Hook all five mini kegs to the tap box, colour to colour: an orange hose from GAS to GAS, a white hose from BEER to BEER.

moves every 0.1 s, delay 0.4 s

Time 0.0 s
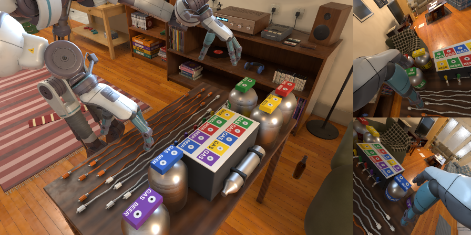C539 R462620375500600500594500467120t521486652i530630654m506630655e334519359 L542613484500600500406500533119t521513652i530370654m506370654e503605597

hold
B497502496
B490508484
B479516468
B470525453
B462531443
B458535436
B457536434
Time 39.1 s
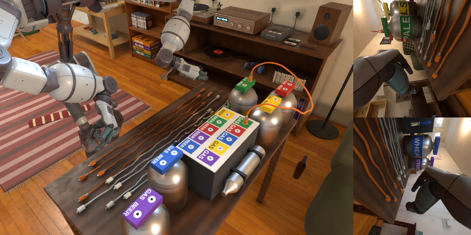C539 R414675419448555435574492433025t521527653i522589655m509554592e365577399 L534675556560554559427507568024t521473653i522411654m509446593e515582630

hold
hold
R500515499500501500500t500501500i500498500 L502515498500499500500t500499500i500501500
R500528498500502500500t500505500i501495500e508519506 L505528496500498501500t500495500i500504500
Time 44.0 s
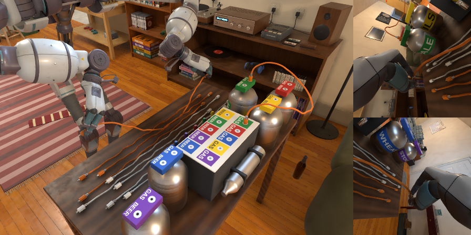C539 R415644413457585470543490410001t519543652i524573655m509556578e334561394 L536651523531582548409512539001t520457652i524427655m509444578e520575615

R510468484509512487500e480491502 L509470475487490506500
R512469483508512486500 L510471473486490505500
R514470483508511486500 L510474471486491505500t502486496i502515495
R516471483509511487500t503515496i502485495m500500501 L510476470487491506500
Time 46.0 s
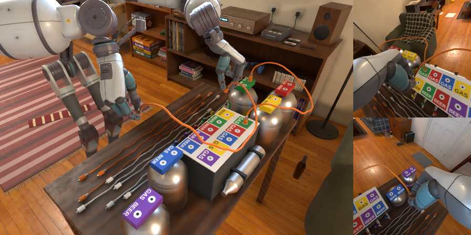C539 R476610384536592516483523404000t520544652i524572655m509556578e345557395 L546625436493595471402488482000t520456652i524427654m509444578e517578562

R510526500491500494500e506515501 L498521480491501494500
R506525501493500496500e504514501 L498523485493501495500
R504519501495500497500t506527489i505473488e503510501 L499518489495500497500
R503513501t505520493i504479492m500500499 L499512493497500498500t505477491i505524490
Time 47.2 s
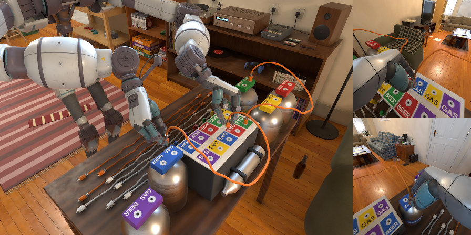C539 R488629382550586493485501401001t521543652i525573655m509556578e352568396 L544641417508585448401499484001t521457653i525426655m509443577e512591556

hold
hold
hold
hold
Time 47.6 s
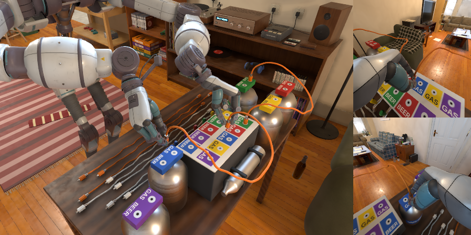C539 R488629382550586493485501401002t521543652i525573655m509556578e352568396 L544641417508585448401499484001t521457653i525427655m509444578e512591556

hold
hold
hold
R507503500500500498500t503515496i502484495 L499503491498500499500t502485495i502515494
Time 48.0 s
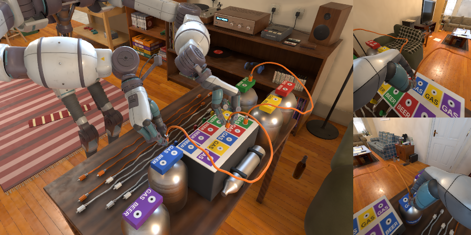C539 R488629382550586493485501401002t521543652i525573655m509556578e352568396 L544641417508585448401499484001t521457653i525427655m509444578e512591556

R514506500499500496500t503516495i502482494 L499506482497500498500t502484495i502517494
R516509500499501495500 L498509479497500498500t503481494i503519493
R512509497499501496500t504517495 L501508484t503482494i503518494
R507507497 L502507491498500499500t503484495i502517494
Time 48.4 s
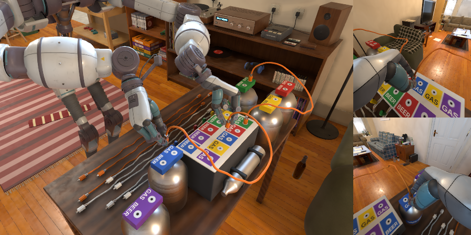C539 R489629382551586493485501401002t521543652i525573655m509556578e352568396 L545641416508585447401499484001t521457653i525427655m509444578e512592555

R503505498500500499500 L502505497i502517494
R500503500
L501501501
hold
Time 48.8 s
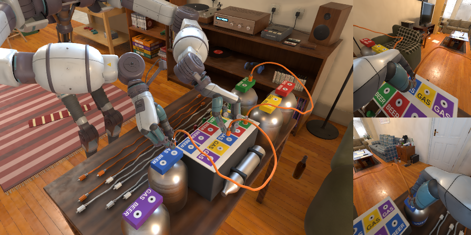C539 R494633381555583492484501401001t521543652i524573655m509556578e356572397 L545645409509583445401501484001t521456652i524427655m509444578e509594549

hold
hold
hold
hold
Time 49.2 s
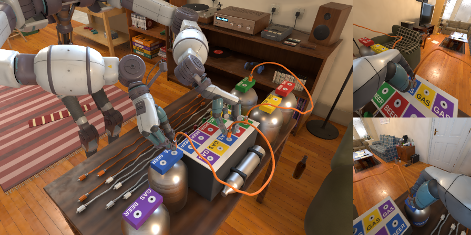C539 R494634381556583492484501401001t521543653i524573655m509556578e356572397 L545646409510582444401501484001t521457652i524427655m509444578e509595549

hold
Rt502517494
hold
R500501499 L500501500
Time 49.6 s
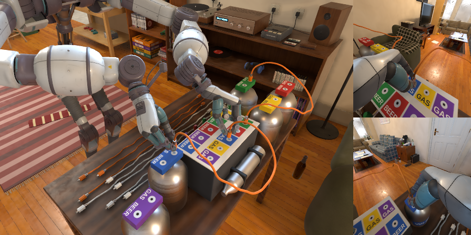C539 R494634381556583492484501401001t521543653i524573655m509556578e356572397 L545646409510582444401501484001t521457652i524427655m509444578e509595549

R500503497 L501502500
R501504496 L502504499
R501504497 L503504499
R501504498 L502505499
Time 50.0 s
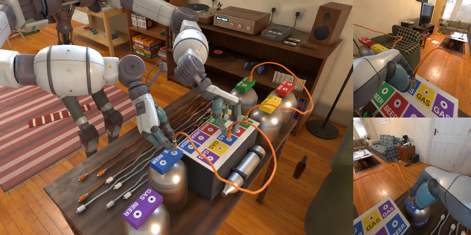C539 R494634381556583492484501401001t520544652i524574655m509556578e356572397 L545646409510582444401501484001t521457652i524427655m509444578e509595549

R500505499 L501505500
R500506499t503518494i504479492e501499500 L500506500
R501508499t503522492i504475490 L501508499t503480493i504521492
R501508499t503526490i505472488 L501508499501500501500t503476491i504525490e500499498
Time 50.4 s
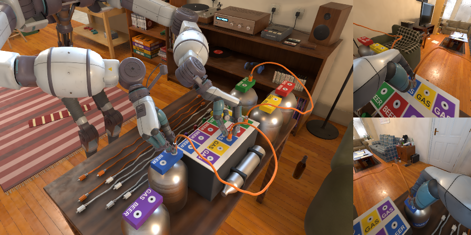C539 R495635380556583492484501401001t520544652i524574655m509556578e356573397 L546647409510582444401501484001t521457653i524427655m509444578e508596549

Rt504530488i506468486 Lt504472488i505529487
Rt505533485i507465483 Lt504468486i506532485
Rt505537482i507462480 L501506499t505465484i507535482
Lt505464483i508537481
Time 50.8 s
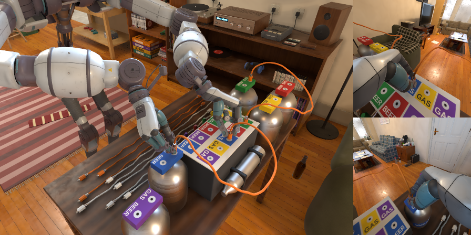C539 R494636380556582492484501401000t521544652i524573655m509556578e356573397 L546648409510582444401501484000t521456652i524427654m509444578e508596549

Rt505536483 Li507537481
R502507498 L502508498
R503511498501500501500 L502512498
R503514498 L502515498
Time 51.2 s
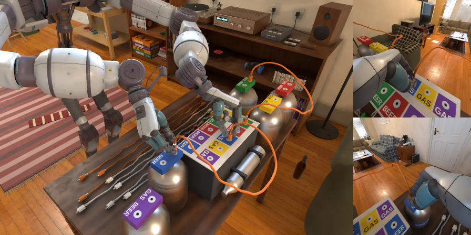C539 R494637380556582492484501401000t521545652i525573655m509556578e356573397 L546648409509582444401500484000t521456652i524427654m509444578e508596549

R502516498501500502500 L502518498
R503518498 L503520497502500501500
R504518497 L503521497
R503518497 L502519497
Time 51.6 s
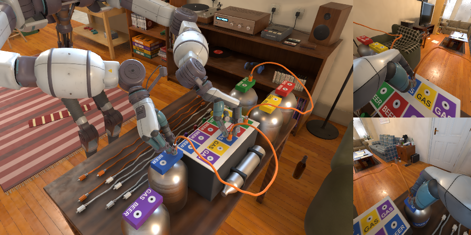C539 R494637380556582492484501401000t521545652i525573655m509556578e357574397 L546648409509582444401500484000t521455652i524427654m509444578e508596548

R503519497 L502520497
R504519497 L503520496
hold
hold
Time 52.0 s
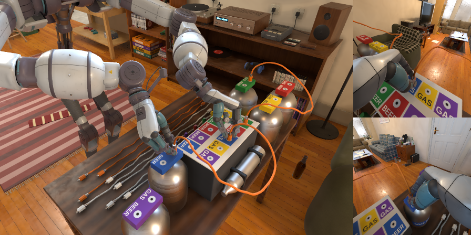C539 R494638380556583492484501401000t521544652i525572655m509556578e357575397 L546650409509582444401501484000t522456652i524427654m509444578e507597548

hold
R503513498t504531486i505467484 L502514497t504469487i506532485
R502507499501500501500t502514496i502485495 L502508498501500501500t501486495i502514495
R501503500500500500500t500499500i500499500e498496499 L502504499500500500500t500501500i500501500e502497503
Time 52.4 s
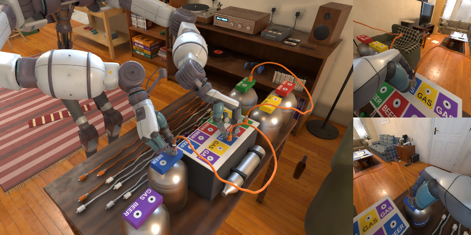C539 R494638380556582492484501401000t521544652i525573655m509556578e357575397 L546650409510582444401501484000t522456652i524427654m509444578e507597548

R500499500i500501500 L501501500i500499500
R501497500 L501498500
R500494501t500500499i500500499 L500496500t500499500i500499500
R496491501t501499500i500501500 L499493504t501501500i500498500
R490489502t501494500i499505500m500499503 L498490510t501505500i499493500m500500502
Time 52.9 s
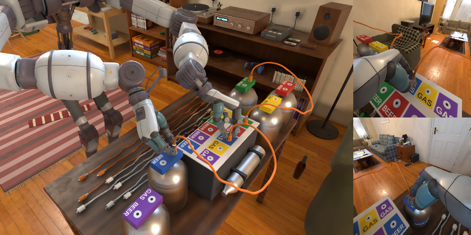C539 R494638380556582492484501401003t521542652i526574655m509556578e356574397 L546650409510582444401501484002t522458652i524426654m509444578e508597549

R484486502t500490501i497510500m500498508 L497486516t500511500i498490500m500502508
R481483503t500488501i498512500m500498509 L496483519t500512500i498488500m500501510
R477479503500500501500t500491501i498508500m500499509e478487496 L496479525501500500500i499492500m500501509e511488524
R474477504499499502500i499504500m499500506e477484496 L494477530503501500500m499500506e513485528
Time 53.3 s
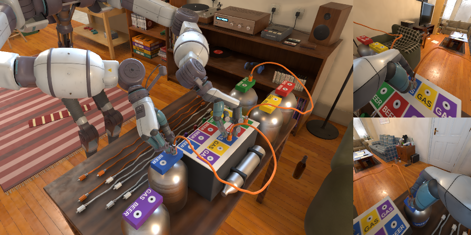C539 R493635380556582492484501401005t521541652i525576655m509556579e354572396 L546647410510582444401501484005t522460653i524424654m509444578e509595551

R469475506498497506500m499501504e475482496 L494480538507503498500t500502501e513483532
R463480508496495511500e474483497 L493488546511505497500m500500503e512484535
R460485509494493515500e475483498 L493495550515506496500m500499502e510483535
R459492510493492517500m500500501e476485499 L492501551517506496500e509484533
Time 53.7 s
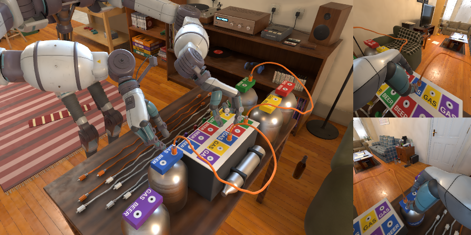C539 R485627381556583491484501401022t521529653i523588655m509554589e345567395 L544639419510583445401501484022t522472653i522412655m509446589e514591561

R460499510494492518500e479488500 L492507548518507496500e507486529
R461503509494492518500e481490500 L493509545518507495500e505488525
R464505509493492518500e485491501 L493509542519507495500e504488521
R465509509493492518500e487493501 L493511541519507495500e503489518
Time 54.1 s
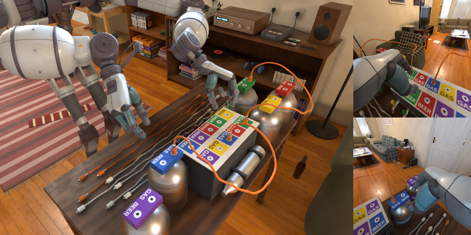C539 R469619385543590489492492401024t521528653i522589655m508554592e334561394 L542634438512590457401509491024t522473653i522411655m509446592e519584575

R468511509493492518500e490495501 L493511539518507496500e502490516
R469512508493492518500e492496501 L493512538518506496500e502491515
R471514508493492517500e494497500 L493513537518506495500e502492513
R472516508493492517500e495498500 L493513536518507495500
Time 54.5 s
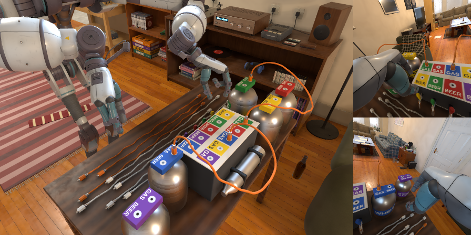C539 R452620389522596484507482402024t521527653i522589655m508554592e327557394 L539637458516596479402517504025t522473654i522411655m508445593e521580585

R472518508493492517500e496500500 L493514535518507495500
R473519507493492517500e498499500 L494513535518507495500
R474522508493492518500 L492516536518506495500
R475523507493492518500 L493515536518506495500
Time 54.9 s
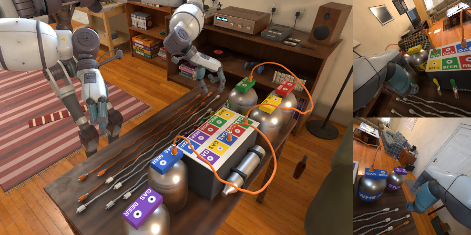C539 R438625392500597476524476406024t521527653i522589655m508554592e324556395 L537642475523597501404522518025t522473654i522411655m508445593e522576591

R477525507493492517500 L493517535518506495500
R477528507493492517500 L492518536518506495500
R478531507493492517500e512506499 L492518537518506495500e500498509
R479533507493493517500e516507499 L492519538517507495500e500497509
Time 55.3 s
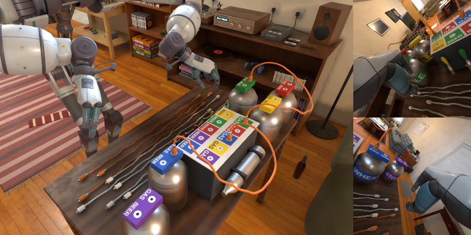C539 R426632395481592465541475412024t521527653i522589655m508554592e324557395 L534647490532592522409524533025t522473654i522411655m508445593e522575596

R480536506493493517500e519509499 L492522539517507495500e499500509
R482539506493492517500e521513500 L492525541518506495500e499504509
R484542505493492517500e525516500 L491526541517506496500e498506508
R486545505494493516500e527520501 L491528541516506496500e498508508
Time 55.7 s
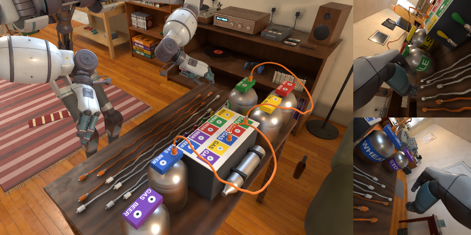C539 R416644398464581453556478420024t521527653i522589655m508554592e328559394 L532654507542581540414520548025t522473654i522411655m508445593e522574600

R489543504495494513500e519530502 L492529538514505496500e498510506
R493538503496495510500e512532503 L494528533512504496500e498511503
R495534502497496507500e505532503 L494528525509503498500e498512501
R497528500498498504500e500528503 L495525517505501499500e498512500
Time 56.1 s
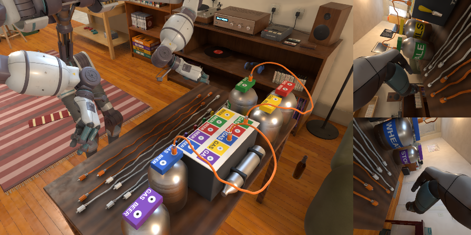C539 R408662400451563440570488430024t521527653i522589655m508554592e338566394 L529665526553565555422513561025t522473654i522411655m508445593e521577604

R498522501e499521503 L497521511502500500500e498511499
R499516500 L499517507501500500500e499508499
R500508500500499500500 L500509503
R500504500
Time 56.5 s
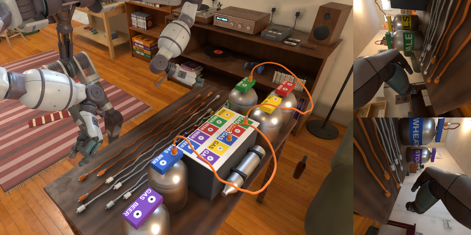C539 R405674400448555434575492434024t521527653i522589655m508554592e341579395 L527674537558555559425508566025t522473654i522411655m508445593e520581605

hold
hold
R502514499501501500500t500502500i500497500 L503516499500499501500t500497500i500501500
R504528497t500505500i500494500 L506530497501498501500t500494500i500504500
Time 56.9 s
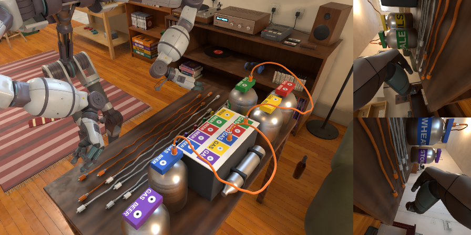C539 R405680400448554434575493435024t521527653i522589655m508554592e341582396 L527680540559554560425507566025t522473654i522411655m508445593e520583605

R503533497t500505500e512518505 L505534497i501508500e498518486
R502526498t500505500i501494500e510513504 L503525497t499495499i500506500e498512489
R500518500t500504500i501495500e507509503 L500518500499500500500t499495500i500504500e498509493
R498514501t500504500 L498514501t500496500i500504500
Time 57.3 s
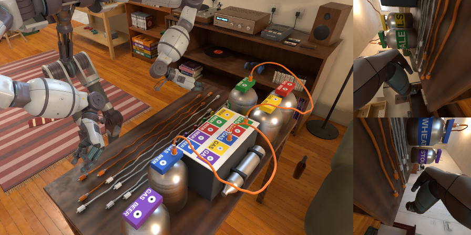C539 R405683400448555435575493434023t522528653i522588655m508554592e343586397 L527684540558555561425507565023t522472654i522411655m508445593e520587603

R499510501t500502499i500496499 L499510500t500497500
R500509500t501512497i502486496m500500498e496511502 L500509500t501492498i501509498m500500499
R501506499t500501500i499500500m500500501 L500506500t501499500i500501500m500500501
Rt502506499i500495499m500500499 Lt503493499i501506499m500500499
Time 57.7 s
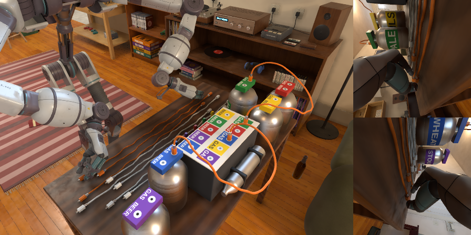C539 R406693399447554435575494434013t522534653i523581655m508554592e346590398 L528694539557554562424506564013t521465653i523418655m508445593e519591600

Rt502509498i501491498m500500496 Lt503489497i502512497m500500496
Rt502507498i501492498 Lt503489497
Rt502508498i501490497m500500496 Li502513497m500500496
Rt503514495i503484494m500500496 L500504501t503486496i504520493m500500496
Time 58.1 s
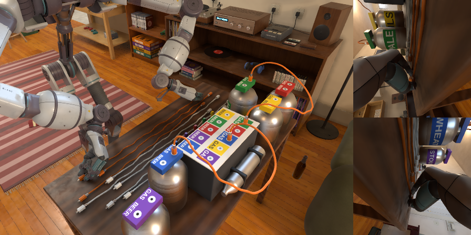C539 R406696400447554434575493434004t520540652i524574654m508554592e345593398 L528696539557554562424507565006t519460652i523422655m508445593e519593599

Rt503517495i503481493m500500496 Lt503484495i504522492m500500496
Rt503518495i504480493m500500496 Lt503484495i504523492m500500496
R499503500t503517495m500500496 Lm500500496
R499501500t503518495m500500496 L499502501m500500496
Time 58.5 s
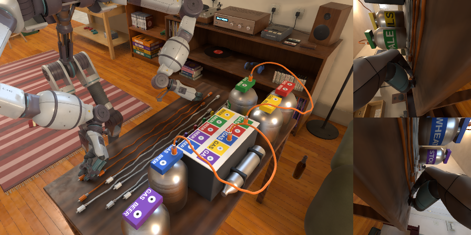C539 R406696400448554434575493434002t520542652i524573654m508554587e345593398 L528696539557554561424507565000t520455651i524423655m509445588e519593599

R499499500t503518494i503479492m500500497 L499499501t503484495m500500496
R499495500m500501497 L500495501i504523492m500499497
R500490500 L501490501
R500483500t503512496i503484495 L500483500t502487496i502515495m500499499e502488504
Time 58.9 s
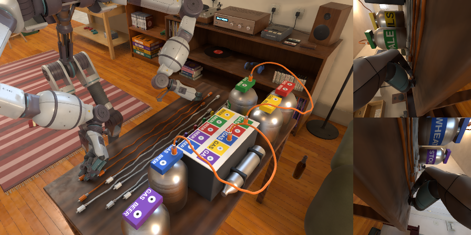C539 R406695399448554434575492434000t520543652i525573654m508555582e345593398 L528696539558554561424508565000t520454651i524424655m509445582e519593599

R500481501t502506499i501491498 L499481500t502493498i501508498m500500499e502487504
R500487500 L500487500
hold
hold
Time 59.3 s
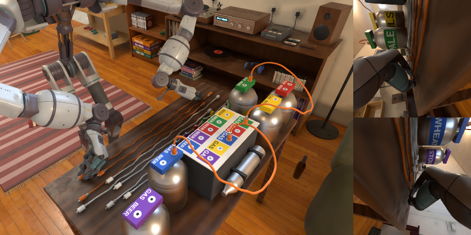C539 R406693399448555435575493434001t520543652i524573654m508556579e343591398 L528693539557555562424506565000t520456652i524426654m509444579e519590601

R500500500 L501500500
hold
hold
hold
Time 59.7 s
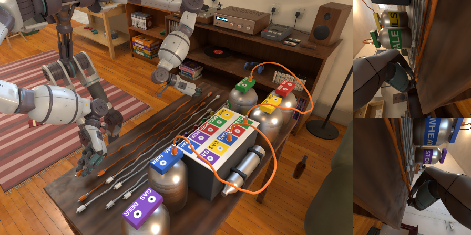C539 R406688400448555435575493434003t521541653i524572654m508555578e342589397 L528689539557555561424506565001t521456652i524425655m509444578e519588602

R503492502 L500490499
R507482505500501499500t502512496i502489496 L500478498t501490497i502512496
R511472507501502498500t502513496i502488496e504488498 L500467497498499501500t501489497i502513496e502481509
R514468508501503497500t501514496i502486496e506486498 L500463497497498502500t501487496i502514495e502478511
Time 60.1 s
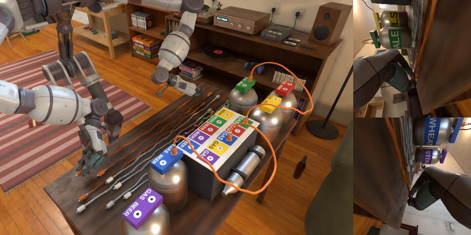C539 R406688400448555435575493434003t521541653i524572654m508555578e342588397 L528689539557555562424506565001t521456652i524425655m509444578e519588602

R518463508502505495500t502516496i503485495e505486498 L504455495495496503500e502475517
R521460508504508493500t502514496i502486495e504488498 L507451494493494505500t502486496i502515495e500475522
R524457507505510491500e504487498 L510447493491493506500t503482494i503518494e499473525
R526455505505511489500t503516495i502485494e505486499 L513445492490493506500t503479493i504521493e498473525
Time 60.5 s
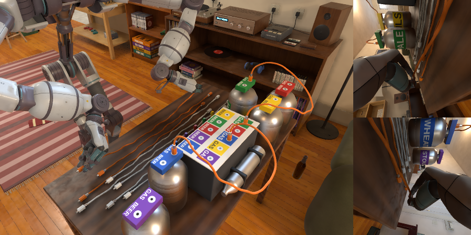C539 R409680402447556436574492433002t521542653i524572654m508555578e343584396 L528679538556556561423507564001t520456652i524426655m509444578e520581605

R526455503506512488500t502514496i502487495e505487499 L516446491489492507500t503476491i504524490e497475524
R527455501506512488500e506488499 L517447490488492508500t504473490i505527489e496477523
R528456499506512487500e506489499 L520449489487491508500t504475490i504526489e495479520
R528458498506513487500e508487500 L521450487487491507500t504482494i499519493m500499499e496481516
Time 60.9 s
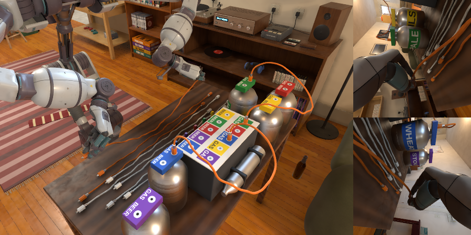C539 R420661405448567447563488423002t520542653i524572654m508555578e345579396 L531656534545568558417508556000t520456652i524426655m509444578e520570615

R527461496506513487500e509485500 L522454486487491507500t508491497i493512495e497483511
R528463495506512487500e512478500 L523456486487492507500t511488497i502512496e496485508
R528465494506512487500e513470501 L525459485487492508500m500501501e498487505
R529464493506513487500e514463502 L526459484487492508500
